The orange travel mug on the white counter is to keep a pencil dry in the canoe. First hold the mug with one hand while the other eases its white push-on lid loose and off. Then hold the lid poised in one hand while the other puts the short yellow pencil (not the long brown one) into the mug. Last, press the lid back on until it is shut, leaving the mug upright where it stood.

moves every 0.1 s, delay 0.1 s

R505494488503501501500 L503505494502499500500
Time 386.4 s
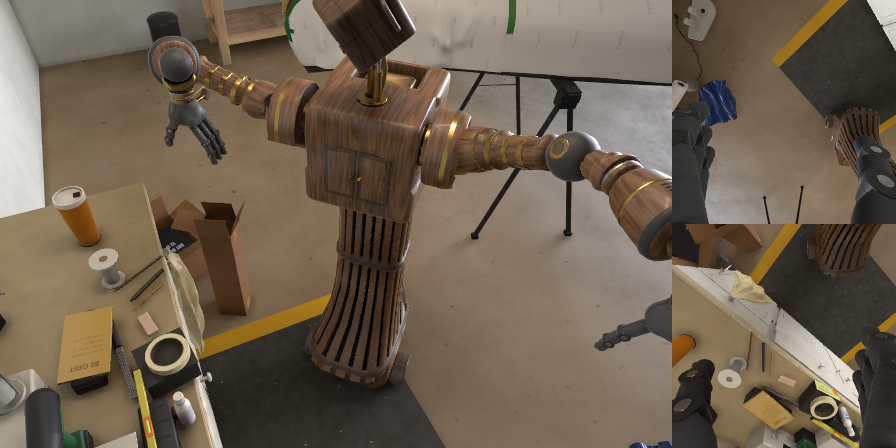C545 R410698515497600500594503466126t500425645i523574647m500574647r477574647e387680580 L640697360500600497408501540126t500576645i523426647m500426647r477426647e617653435

R506489488e529454532 L508498497
R508484491e515479519 L509497497e525477529
R507480491e500503512 L507493495e524471528
R503476490e498501512 L503486493503499499500e523465528
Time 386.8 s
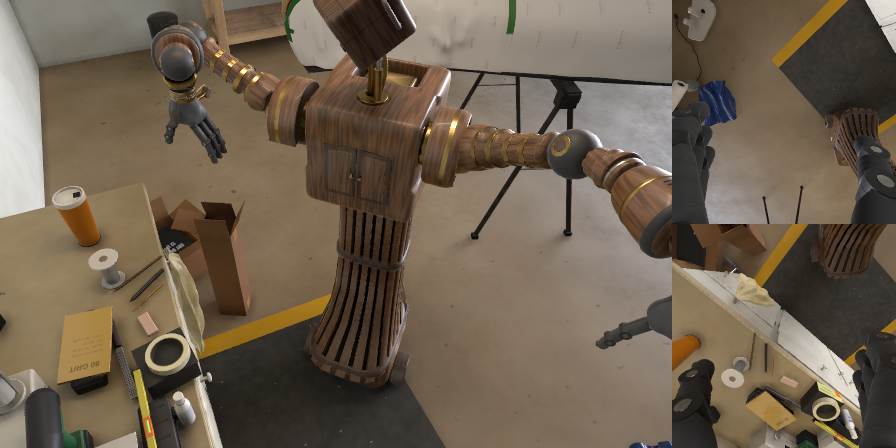C545 R411694515496600503593505465126t500425645i523574647m500574647r477574647e395662586 L642694360499600497408500538126t500576645i523426647m500426647r477426647e617652435

R500473490e502492514 L500481493e523462527
R501469491e508483518 L501478494e522461527
R504471492e504491516 L505483494e523462528
R507474492e497502514 L508488494e524463528
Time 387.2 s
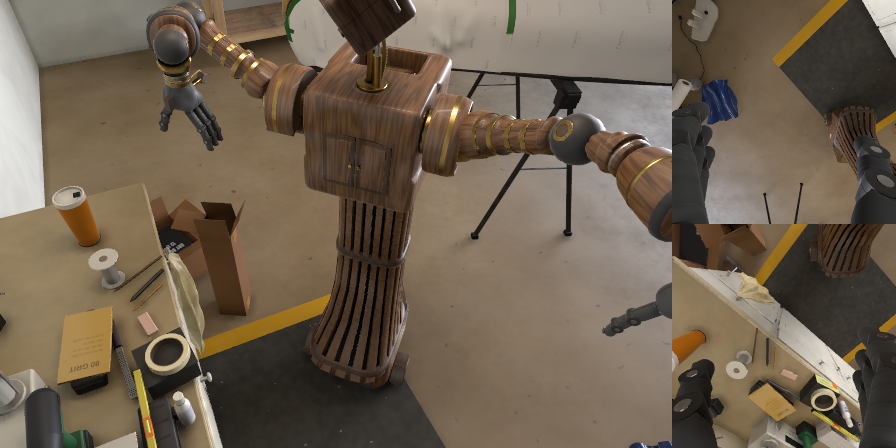C545 R410683514496600502593504465126t500425645i523574647m500574647r477574647e398648586 L640682360500600497408501538126t500576645i523426647m500426647r477426647e616643434

R506475491e496502514 L506488493e524462528
R502476491e496502514 L503487492e524462528
R500478492501500498500e495505513 L502488493e524463528
R501479492e495506513 L502489494504499499500e525464528
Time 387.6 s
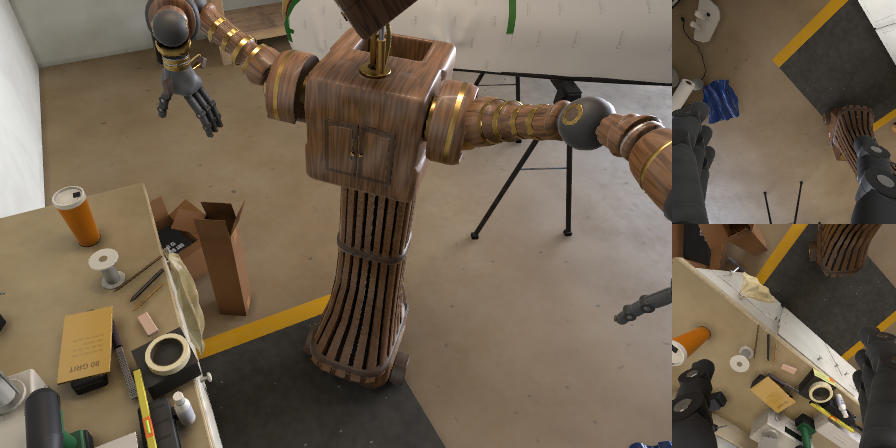C545 R411673514496600502593505465126t500425645i523574647m500574647r477574647e399638587 L642673360500600497408501538126t500576645i523426647m500426647r477426647e616634434

R503478492501501498500e496504514 L504490494e525463528
R505478492e496504514 L506491493504499499500e525463528
R505479491e494507513 L506493493e526464529
R504480491e494507513 L505493493e526464529
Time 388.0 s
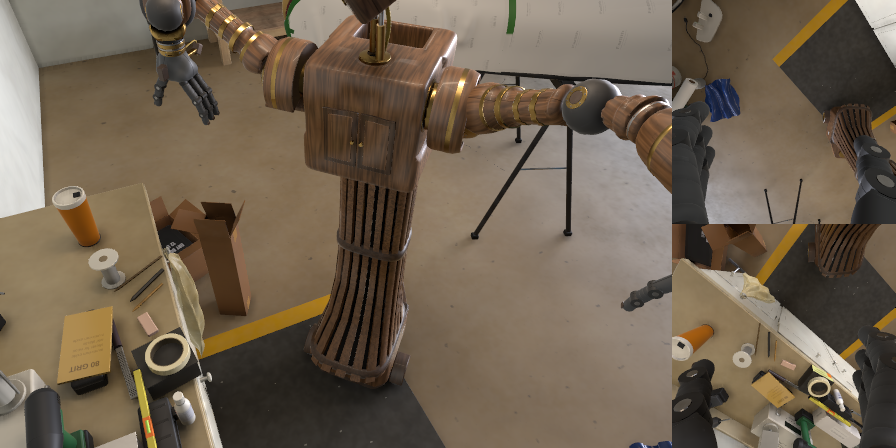C545 R411665514496600502594504465126t500425645i523574647m500574647r477574647e399629586 L641664360500600497408501538126t500576645i523426647m500426647r477426647e616625434

R503482491e491511512 L504495493e526465529
R503487491502501498500e487516509 L503499492e527466529
R503493492e489521510 L501505492e526473528
Re493524511 L504510494e526481529
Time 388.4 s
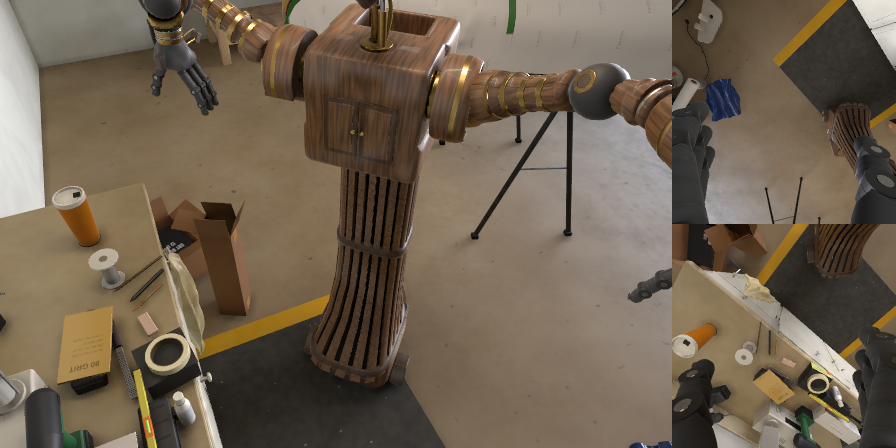C545 R411659515497600503593504464126t500425645i523574647m500574647r477574647e397623586 L640658360500600497408501539126t500576645i523426647m500426647r477426647e616616434

R503498491
R504497490 L509512494
hold
R504497489t500503500i500497500m500497500r500497500 L505512494t500497500i500503500m500503500r500503500
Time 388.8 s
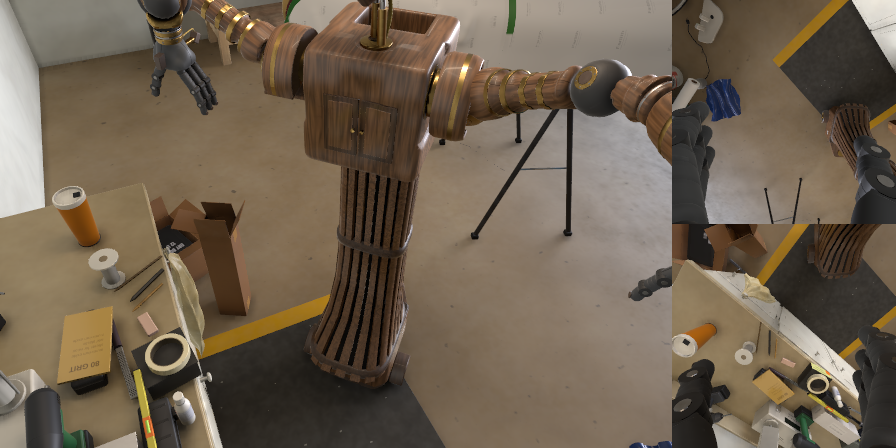C545 R411659514497600502594504465126t500425645i523574647m500574647r477574647e396624586 L641658360500600497408501538126t500576645i523426647m500426647r477426647e616616434

R503498487501501496500t500511500i500488500m500488500r500488500 L506514496505498499500t500488500i500512500m500512500r500512500
R501499482500501493500t500512500 L508516500504496501500t500488500i500512500m500512500r500512500
R499501473499502488500t500510499i500490499m500490499r500490499 L509520504504494503500t500490500i500510500m500510500r500510500
R498503465498502484500t500501501i500501500m500500501r500500501 L511525509504492505500i500504500m500504500r500504500
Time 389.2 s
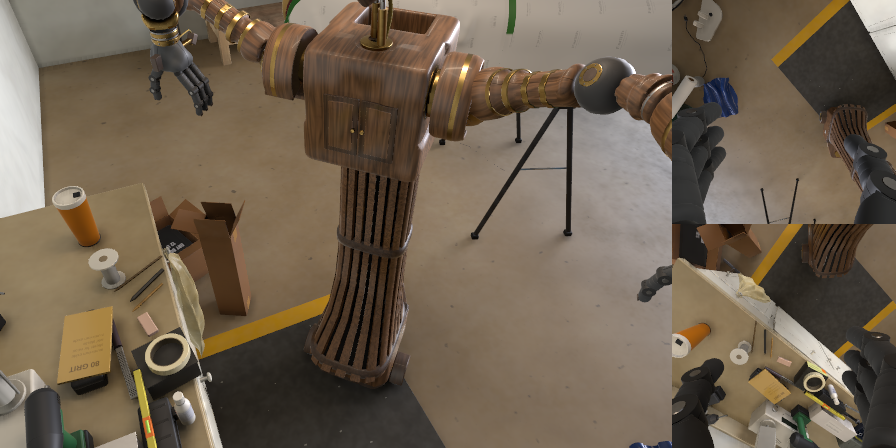C545 R410659510505600500593495464107t500436645i523561647m500561647r477561647e395623583 L643660363497600497406498534107t500564645i523439647m500439647r477439647e620615437

R495507455497504479500t500517503i500492502m500492502r500492502 L510532513504491508500t500501500i500502500m500502500r500502500
R491512447496505476500t500500499i500498500m500498500r500498500 L506539516505490510500t500501500
R486518444496507474500t500500498m500499499r500499499 L497543515505491511500t500498500
R482526445497508473500t500500499i500500499m500501499r500501499 L487545512505492511500i500501500m500501500r500501500
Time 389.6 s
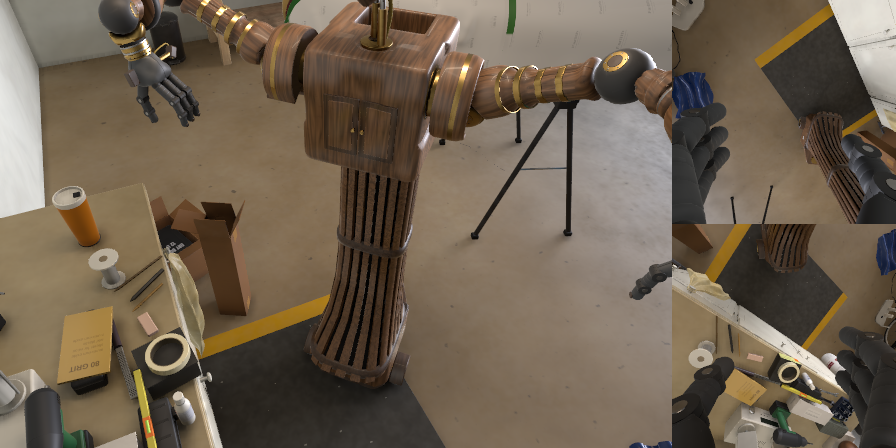C545 R405662494533593486585464462099t500441646i523558647m500558647r477558647e391624576 L644669371481598494404483522105t500563646i523441647m500441647r477441647e636617449

R478533448498507474500t500497499i500501499m500502499r500502499 L479545509506494511500t500500499i500500499m500500499r500500499
R475539452499507477500t500508500i500496500m500496500r500496500 L474545507508495511500t500496500i500502500m500502500r500502500
R473542457500507479500t500499499i500501500m500500499r500500499 L472544505509496511500t500499499i500500499m500500499r500500499
R477541462499506480500m500501500r500501500 L473542502509497509500i500499500m500499500r500499500
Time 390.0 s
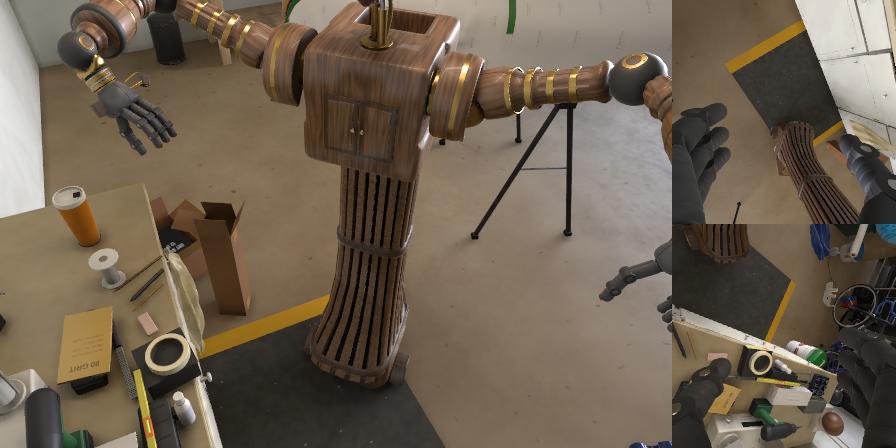C545 R398669479555578471567438459097t500442646i523557647m500557647r477557647e388625569 L634677375467594491406469516102t500561645i523442647m500442647r477442647e644622455

R481540467499505481500 L475540499510497508500i500499500m500499500r500499500
R484539470499505481500 L476539499510498508500
R483537471498506481500 L476537498511498508500
R484536472497507481500 L476536496511498507500
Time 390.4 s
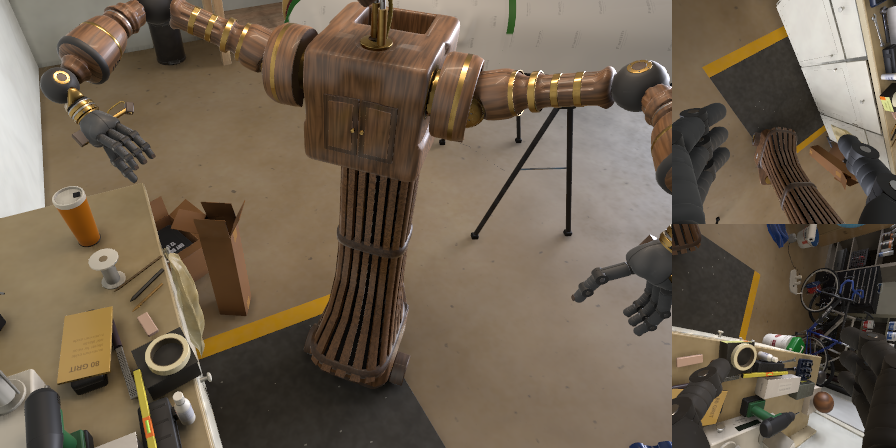C545 R390679469566562457547422459102t500440645i523558647m500559647r477559647e385628561 L623680376458590487410460514102t500560645i523441646m500441646r477441646e650627459

R483535472497507481500 L477534494510498506500
R481535473497508481500 L476533494510498507500
R480533474496510481500 L477532492510498507500
R481532475495511481500 L476531491509498507500
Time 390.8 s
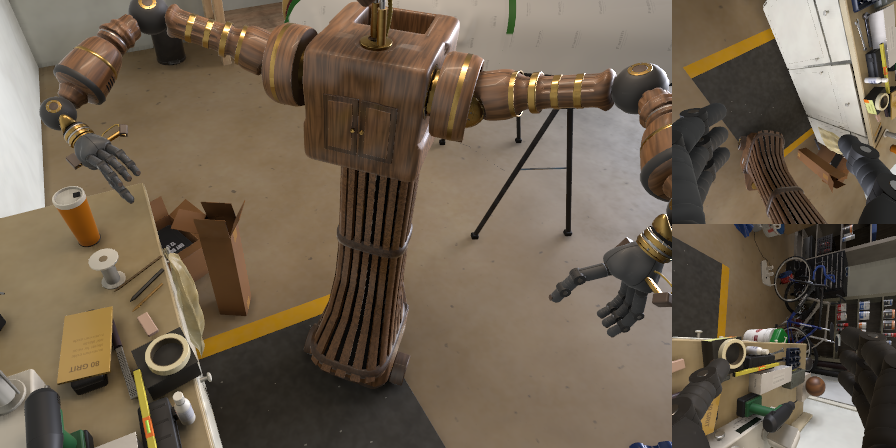C545 R384688463569546445529412462102t500440645i523558647m500559647r477559647e382632554 L613682377452587486412454512102t500560645i523441646m500441646r477441646e651629460

R479532477495512481500 L474529492510498507500
R476535478495514480500 L469527492511498507500
R472538479495517478500 L464525491511497508500
R469540481494519477500 L460526491511496509500
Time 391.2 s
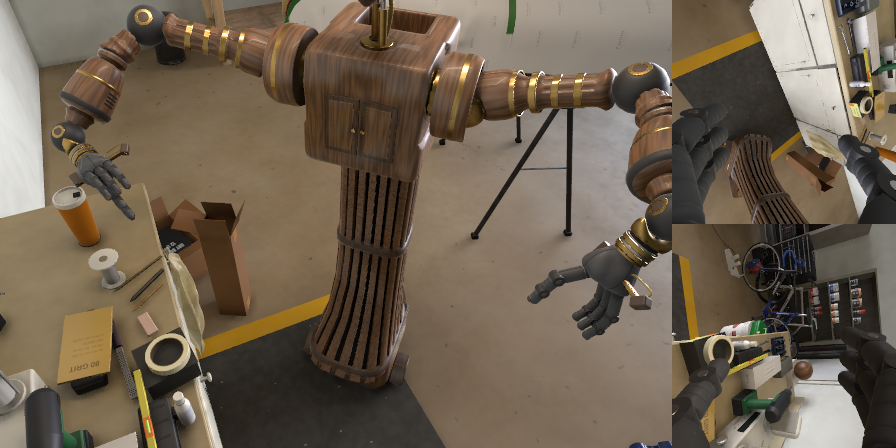C545 R380697461567527431508405470102t500440645i523559647m500559647r477559647e380638550 L603683377447583484416448510102t500560645i523441646m500441646r477441646e650629459

R469541484493521477500 L461536493512497508500
R469539489493522477500 L465544493512497508500
R471535493493523479500 L472547491511496509500
R472531495493523481500 L478547488510496508500
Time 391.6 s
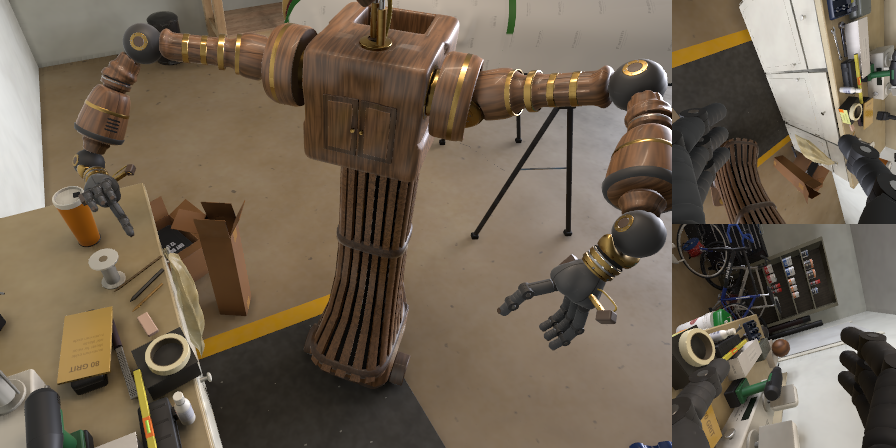C545 R373708461553500415478403487102t500440645i523559647m500559647r477559647e379647543 L591692376443580483418443506102t500560645i523441646m500441646r477441646e646625455

R473527498493522481500 L484546484508495507500
R472522498495522483500 L489545481508493507500
R472518498496523484500 L494546486510492506500
R472516500496523484500 L498546492513493505500
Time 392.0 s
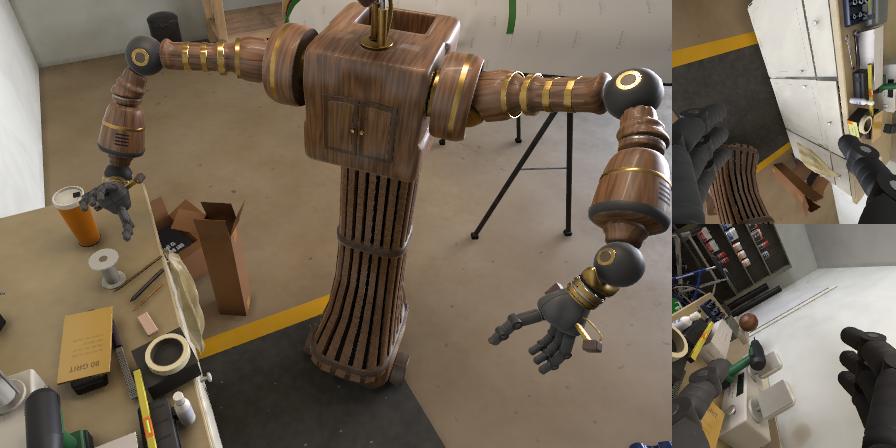C545 R365715466517478404452413512102t500440645i523559647m500559647r477559647e378655544 L592711371447583481416446499102t500560645i523441646m500441646r477441646e640627446

R474518505497521484500 L502546495514494505500
R476523509497520484500 L504541495514493504500
R473522510495521484500 L496502488514490508500
R473525512495521484500 L473455480509492514500
